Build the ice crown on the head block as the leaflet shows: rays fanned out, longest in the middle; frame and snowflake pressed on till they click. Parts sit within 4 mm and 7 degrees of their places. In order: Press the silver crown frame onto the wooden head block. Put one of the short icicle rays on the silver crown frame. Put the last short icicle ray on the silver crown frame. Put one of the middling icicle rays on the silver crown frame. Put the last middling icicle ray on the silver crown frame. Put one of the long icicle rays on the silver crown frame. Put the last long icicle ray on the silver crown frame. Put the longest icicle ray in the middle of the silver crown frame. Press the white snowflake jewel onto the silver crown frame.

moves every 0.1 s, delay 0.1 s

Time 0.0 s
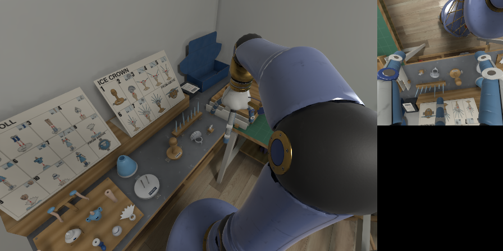C547 R538602352500600501403500478142t500418647i571541647m429541647e535531271

hold
B503497500
B511489500
B521479500
B530471500
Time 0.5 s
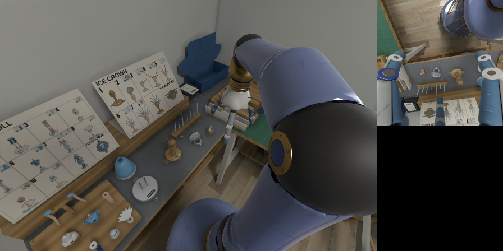C547 R538602352500600501402500478142t500418647i571541647m429541647e535531271

B535466500
B536464500
B534466500
B528472500
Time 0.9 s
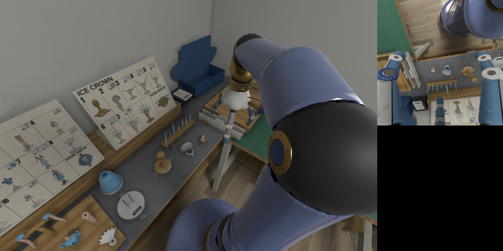C547 R538602352500600501402500478142t500418647i571541647m429541647e533531269

B520480500
B510490500
hold
hold
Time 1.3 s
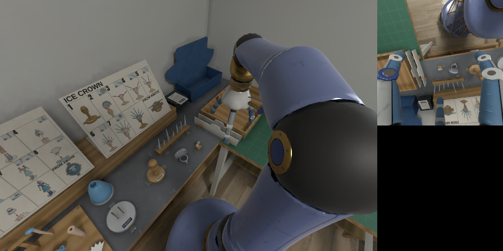C547 R538602352500600500402500478142t500418647i571541647m429541647e535531271

hold
hold
hold
R492509502500501500500t500502500i499499500m501499500
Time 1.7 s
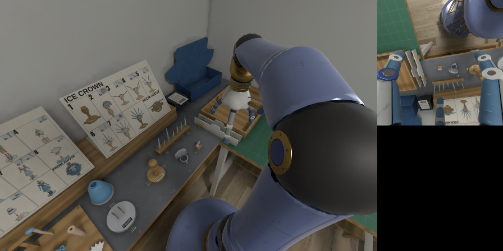C547 R538602352500600501402500478142t500418647i571541647m429541647e535531271

R484521505500502500500t500507500i494497500m506497500
R477531507500503500500t500512500i490494500m510494500
R472537508500503500500t500511500i490495500m510495500
R469540509500503500500t500509500i491495500m509495500
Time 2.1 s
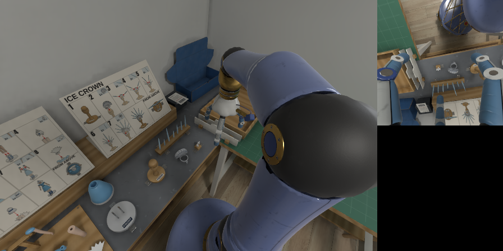C547 R530613354500600500402500481128t500428647i563536647m437536647e534531275

R468540509501504500500t500506500i491495500m509495500
R469540508501504500500t500504500i491494500m509494500
R469540508t500505500i491495500m509495500
R469540509500502501500t500507500i491495500m509495500
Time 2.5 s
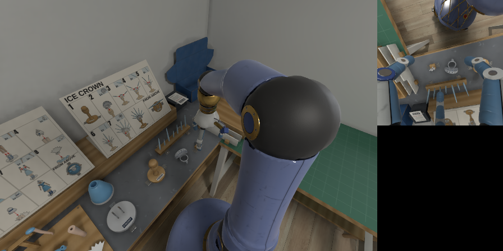C547 R516631358501600500401501487106t500436647i552530647m448530647e531532285

R469541508500503501500t500508500i492495500m508495500
R469541508501503500500t500508500i497498500m503498500
R469540508501502500500t500508500i497498500m503498500
R473535507501502501500t500497500
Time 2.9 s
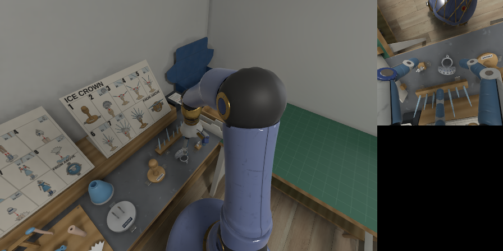C547 R502649361501600499400501490088t500445647i544525647m456525647e526537299

R479530505501502501500t500499500i493496499m507496499
R488523503t500500499i499499500m501499500
R496517502t500505500
R500509501t500505500
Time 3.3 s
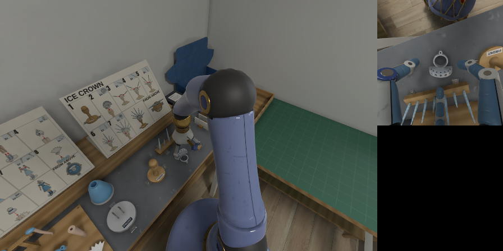C547 R495662363500600499400500492082t500447647i541523647m459523647e519543310

Rt500501500i499500500m501500500
R500500500t500504500i493496499m507496499
Rt500502500i500501500m500501500
hold
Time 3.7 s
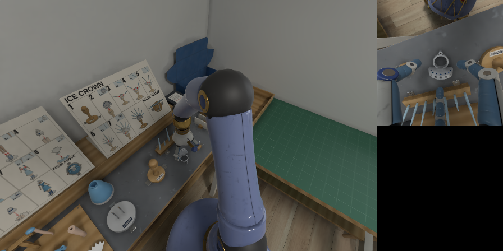C547 R495663363500600500400500493076t500451647i538522647m462522647e519544310

hold
Ri502501500m498501500
hold
R500501500t500503500i498498500m502498500
R497508503t500505500i496497500m504497500
R495517505t500505500
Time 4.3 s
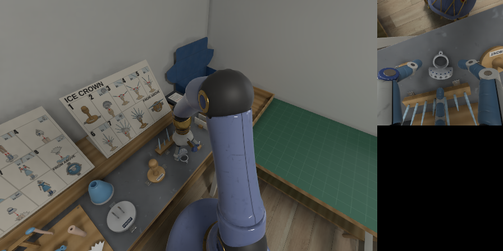C547 R494664363500600500400500493078t500453647i541524647m459524647e519545312

R496523504t500505500i496498500m504498500
R499525501t500505500i495497500m505497500
R500520500t500505500i495497500m505497500
R500514499t500502499i498499499m502499499
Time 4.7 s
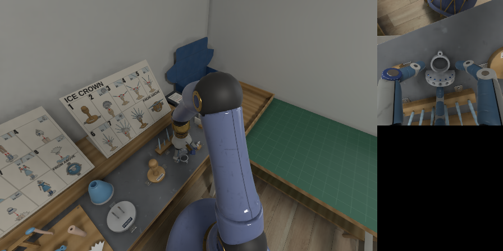C547 R493672365500600500400500493068t500458647i537521647m463521647e516549317

R500510499t500506498i493496498m507496498
R500508500t500502499i497498499m503498499
Rt500506499i493496499m507496499
R501505499t500507499i490495498m511494498
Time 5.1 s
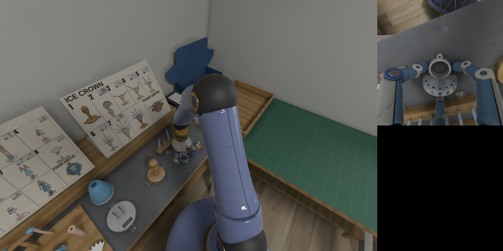C547 R493677365499600500400499493058t500464645i532518645m467518645e515551319

Rt500510498i486493497m514492497
Rt500509498i488493497m512493497
Rt500509498i490493497m508496498
hold
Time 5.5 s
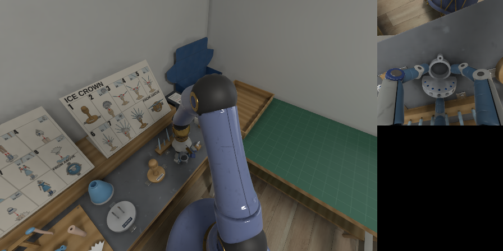C547 R493677365500600500400500492043t500468645i526516644m477513644e515551319

Ri491492498
hold
R500503500
R500501500
R500500500
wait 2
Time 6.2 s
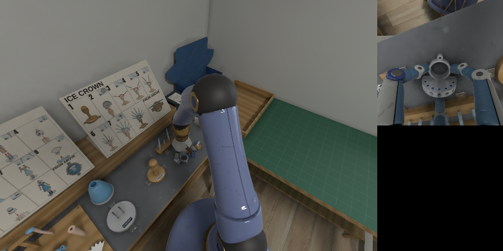C547 R493677365500600500400500493043t500468645i526515645m477513644e515551319

Rt500510498i492491497m506496498
hold
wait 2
R496487497500499500500
R491473494500498500500
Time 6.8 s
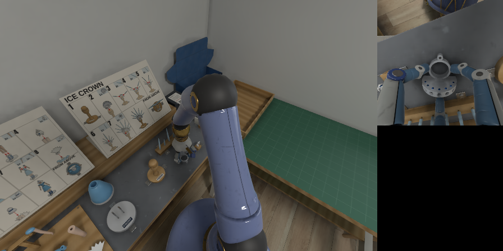C547 R493677365500600500400500493043t500468646i526516645m477513644e515551319

R483464488500496500500
R474461483500495500500
R470459480500494500500i491490496
R469459479500494500500
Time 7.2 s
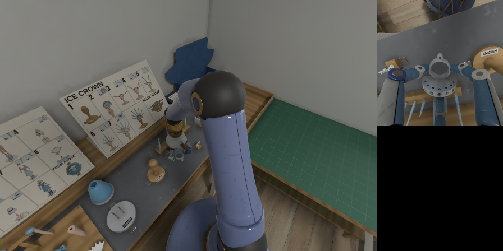C547 R486662359500600500401500487043t500468646i526515645m477513644e516544309

R469461479499493500500
R467464478499492500500
R465476478499489500500
R464488479499487500500
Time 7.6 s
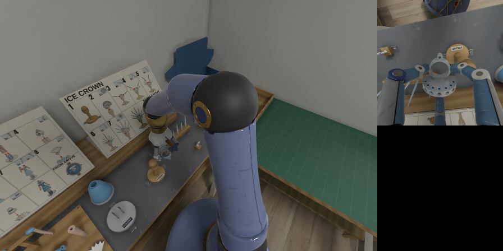C547 R472645349500600501403500477043t500468646i527515645m477513644e516538298

R474498485500491500500
R486504491500495500500
R494504496
R498501500499499501500
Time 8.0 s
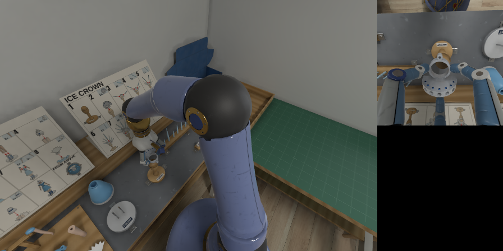C547 R461643342501600500407501463043t500468646i527515645m477513644e513538296

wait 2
Ri491490496m504496498
hold
R501500500
hold
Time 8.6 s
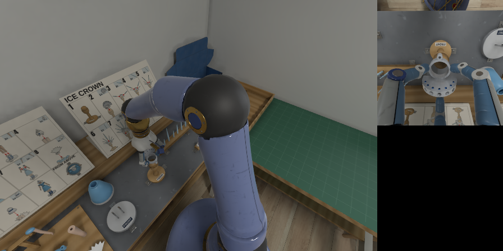C547 R460644342500600500407500463043t500468646i527515645m477513644e513539297

R500500500
hold
R500501500
R499506498500499499500
R499511496499498497500
R499513497
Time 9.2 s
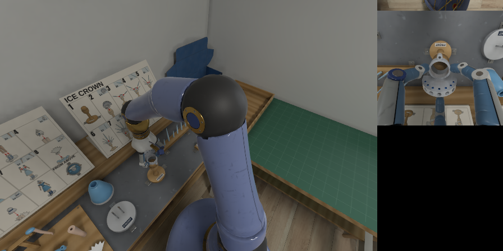C547 R460646341502600499408501461043t500468646i527515645m477513644e511540298

R500513499
R500511499t500511496i491489496m503496499
R500508499
R500506500
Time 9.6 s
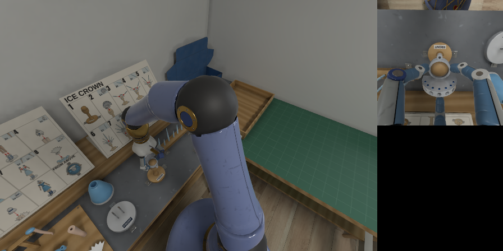C547 R460651341503600499408502461043t500468646i526515645m477513645e510541300

R500505500t500510497i492490496
R500506500
R500507500
hold
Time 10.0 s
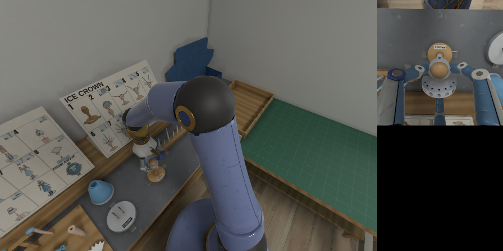C547 R460653341503600499408502461043t500468646i526514645m477512644e509542301

hold
hold
R500500499
R500497499
R500497500
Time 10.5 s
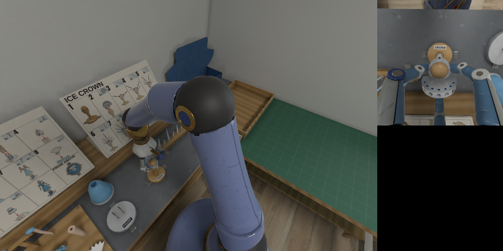C547 R460652341503600499408502461043t500467646i526514645m476512645e509541301

hold
Rt500512496i493489496m505498498
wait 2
Rt500506498i496494498m502499499
Rt500499500i499500500m499500500
Ri501501500
Rt500499500i501501500m498501500
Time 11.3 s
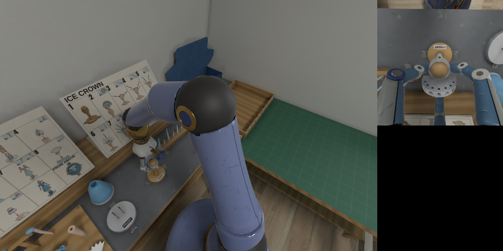C547 R460652341502600499408502461045t500466646i527515646m476512645e509541300

Rt500498500i502501500m498501500
Rt500498500i503501500m497502500
Rt500494500i506503500m492506501
Rm492506501
Rt500497500i504503501m493505501
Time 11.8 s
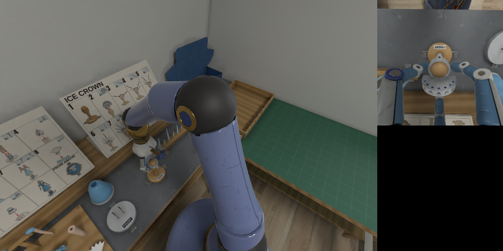C547 R460652341502600499408502461056t500461646i532517646m470516645e509541300

hold
Rm498502501
Ri501501500
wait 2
R502490503t500505501i495497500m505497500
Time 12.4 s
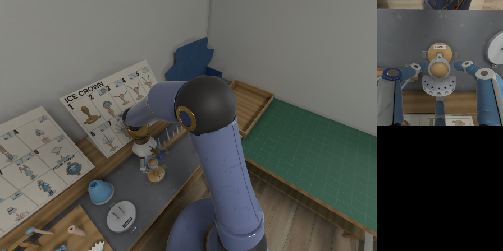C547 R460652341503600499408502461065t500460646i535520646m465520647e509541300

R504481509t500510501i490494500m510494500
R510482523t500511500i490494500m511494500
R515488537500500501500t500513500i490494500m511494500
R517494543i493496500
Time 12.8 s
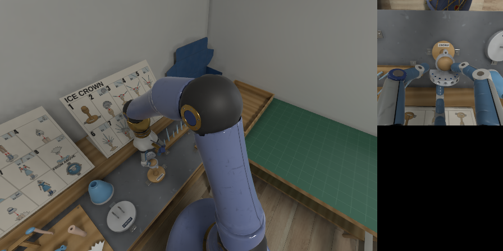C547 R463645348502600499408502461044t500470647i526515646m474515647e512541302

R516500544501501501500t500504499i495498499m505497498
R511509544t500502500i499499500m502499500
R506518543t500501500m501500500e491520528
R502526539501501501500t500504499i496498499m504498499
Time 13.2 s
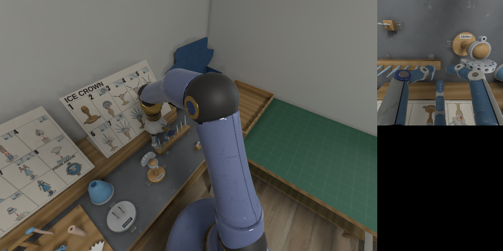C547 R468646366501600499408500462031t500476646i521512646m480512646e512545310

R500530533t500502500i499499500m501499500
R500532521t500501500i499500500m501499500
R499531508t500502499i497499499m503498499
R499524501t500500501i500501500m500501500
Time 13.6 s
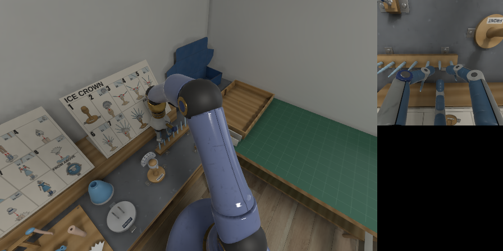C547 R468660380500600499407500462027t500479646i520511646m481511646e508557323

R500516499t500503499i497498499m503498499
R500508499
Rt500501500i501500501m499500501
Rt500502500i499499500m502499500
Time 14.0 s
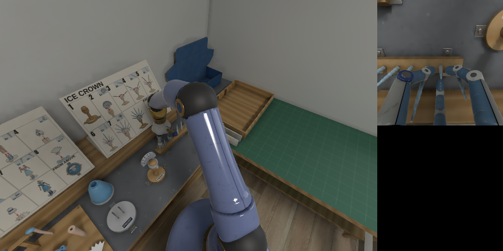C547 R468666380500600500407500462021t500482645i517510645m484509645e507559324

Rt500498501i501500501m498501501
hold
R500500500
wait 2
R500505499t500505500i496498500m504498500
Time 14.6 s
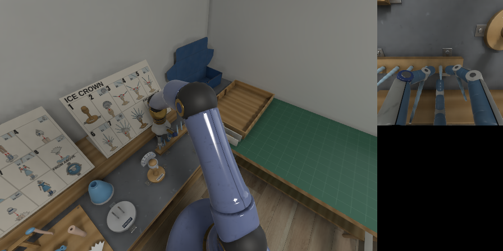C547 R468666380500600500407500462025t500480646i518510646m482510646e507559324

R500509499
Rt500505500i496498500m504498500
R500501500t500505500i496498500m504498500
Rt500505500i496498500m504498500
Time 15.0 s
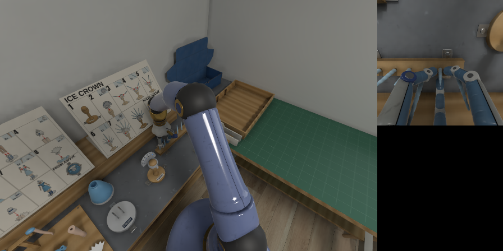C547 R468669380500600500407500462015t500485646i514508646m486508646e506560325

Rt500505500i496498500m504498500
Rt500505500i496498500m504497500
Rt500501500i499500500m504497500
Rt500499500m504497500
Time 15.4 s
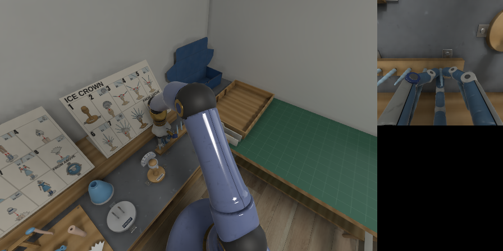C547 R468669380500600500407500462006t500490647i511507647m490505647e506560325

Rm505498500
Rt500502499i498498499m501500499
Rt500505498i494496497m504498497
hold
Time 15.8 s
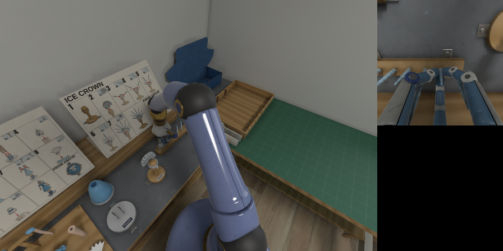C547 R468669380500600500407500462004t500490647i511507647m493504646e506560325

hold
hold
R500485499
R500470498501500499500
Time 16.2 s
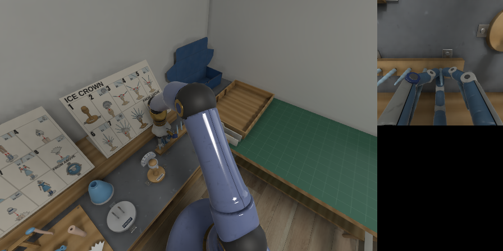C547 R468666379500600500407500462004t500490647i511507647m493504646e507558324

R498460490504500497500
R494455482507500494500
R491457472510500491500
R489464464512500489500
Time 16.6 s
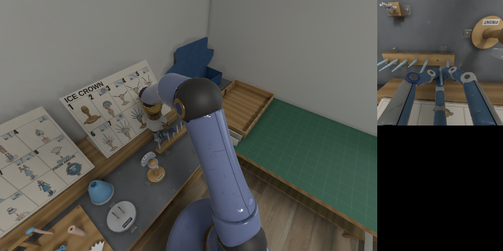C547 R466650374506599508408508463004t500490647i511507647m493504646e507550315

R488468461514501487500
R488470461514501487500
R487474462514500487500
R486479463514500487500
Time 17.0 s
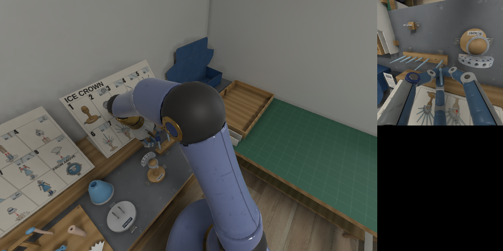C547 R462636358522593529411531468004t500490647i511507647m493504646e505541296

R485486466515501487500
R484493467515501487500
R481501469514500487500
R480507471514500487500
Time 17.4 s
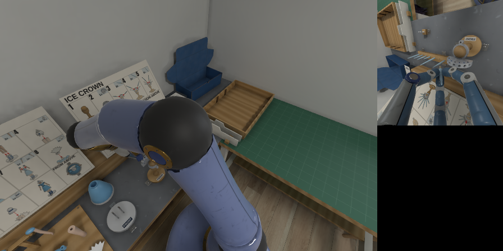C547 R456630343538579548418553478004t500490647i511507647m493504646e499540286

R479514474515500487500
R479519475515500487500
R479522476514501487500
R480522478513500489500
